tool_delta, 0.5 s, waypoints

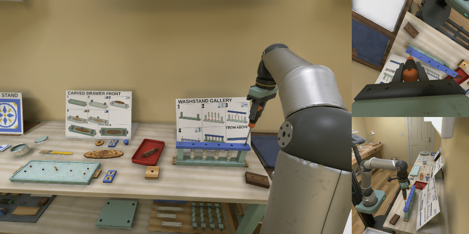R 323 293 499, 0 100 0, -86 0 -51, 31. Camera 584, 0 52 86, 100 0 0

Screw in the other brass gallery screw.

R499501498500500370490
